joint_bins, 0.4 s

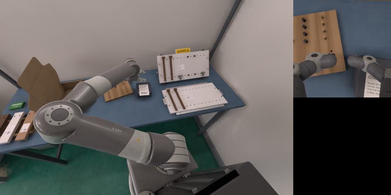R joints -67 62 -90 122 81 63 18, 655 1 146, 58 -7 -81, -18 -98 -5, 18, tips 0 -22 157, 30 125 157, 0 20 160, -30 125 157. Torso joints 735. Base. Head -23 53. Camera 8 128 746, 56 -24 -79, -39 -92 0

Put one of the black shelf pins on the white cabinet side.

155 145 144 47 48 170 203 31 128 128 128 128 128 128 128 128 128 128 128 128 128 128 128 128 128 128
